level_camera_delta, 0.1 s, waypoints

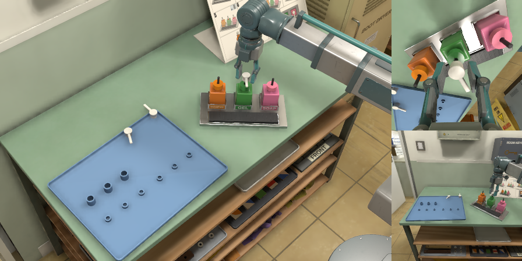R 167 1045 1077, 0 100 -4, 90 -2 -43, 36. Base. Camera 1184, 1 77 63, 100 -1 0

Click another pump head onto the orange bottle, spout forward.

R499485499499500500500 B500500500
